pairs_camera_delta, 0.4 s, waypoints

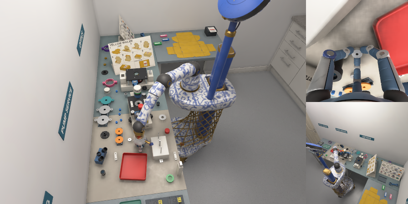R -88 320 1422, 0 66 75, -86 38 -33, 20, tips 0 -17 146, 16 8 146, -16 10 146. Base. Camera 2093, 0 -66 -75

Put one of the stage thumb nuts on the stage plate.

position x=+0 y=-5 z=-5 grip=-15 thumb thumb_x=+0 thumb_y=+15 thumb_z=-8 index index_x=-21 index_y=-10 index_z=-13 middle middle_x=+19 middle_y=-12 middle_z=-11
